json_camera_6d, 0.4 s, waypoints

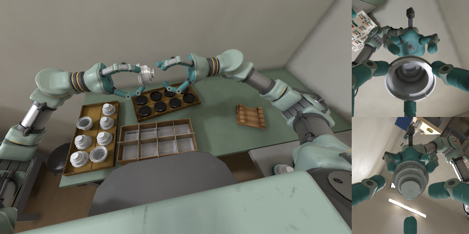R -44 -143 420, -98 15 -11, 19 80 -57, 58, tips 0 -45 146, 29 16 135, -28 16 134. L -119 -131 411, 98 -16 11, -19 -80 57, 61, tips 0 38 146, 33 -20 146, -33 -20 146. Base. Camera 590, 0 -58 -81
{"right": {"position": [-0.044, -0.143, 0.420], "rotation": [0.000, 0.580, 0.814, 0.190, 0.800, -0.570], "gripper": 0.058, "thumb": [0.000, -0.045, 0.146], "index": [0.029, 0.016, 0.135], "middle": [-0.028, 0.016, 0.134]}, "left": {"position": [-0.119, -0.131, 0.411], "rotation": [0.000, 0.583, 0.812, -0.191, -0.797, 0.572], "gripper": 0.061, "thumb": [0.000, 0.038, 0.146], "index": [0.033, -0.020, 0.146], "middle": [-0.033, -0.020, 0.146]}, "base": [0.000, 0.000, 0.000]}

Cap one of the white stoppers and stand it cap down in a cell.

{"right": {"position": [-0.044, -0.143, 0.420], "rotation": [0.000, 0.580, 0.814, 0.190, 0.800, -0.570], "gripper": 0.036, "thumb": [0.000, -0.027, 0.136], "index": [0.019, 0.011, 0.129], "middle": [-0.019, 0.010, 0.129]}, "left": {"position": [-0.119, -0.131, 0.411], "rotation": [0.000, 0.583, 0.812, -0.191, -0.797, 0.572], "gripper": 0.046, "thumb": [0.000, 0.012, 0.137], "index": [-0.001, 0.000, 0.129], "middle": [0.001, -0.001, 0.129]}, "base": [0.000, 0.000, 0.000]}
